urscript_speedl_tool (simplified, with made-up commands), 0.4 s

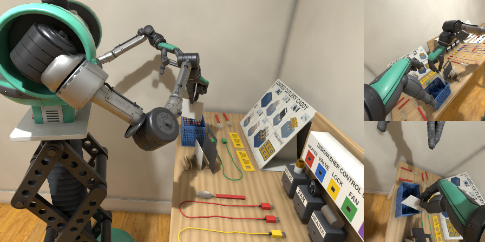R 72 370 979, 1 100 7, 44 -7 90, 0, tips 14 41 124, 23 52 126, 6 54 125, -10 41 57, -22 41 51. L -19 276 1097, 19 87 -46, -85 38 37, 96, tips 15 12 123, 21 -106 124, 4 -106 125, -13 -107 122, -28 -104 102. Base. Camera 583, 3 43 90, 100 -7 0

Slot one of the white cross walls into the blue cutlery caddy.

right: speedl(in_tool([0.002, 0.060, 0.026, 0.02, -0.02, -0.29]), a=5)
right: rq_move(255)
right: set_thumb([0.000, 0.000, 0.000])
right: set_index([0.000, 0.000, 0.000])
right: set_middle([0.000, 0.000, 0.000])
right: set_ring([0.001, 0.004, -0.002])
right: set_little([0.000, 0.000, 0.000])
left: speedl(in_tool([0.000, 0.000, 0.000, 0.00, 0.00, 0.00]), a=5)
left: rq_move(0)
left: set_thumb([0.000, 0.000, 0.000])
left: set_index([0.000, 0.000, 0.000])
left: set_middle([0.000, 0.000, 0.000])
left: set_ring([0.000, 0.000, 0.000])
left: set_little([0.000, 0.000, 0.000])
set_base([0.000, 0.000, 0.000])
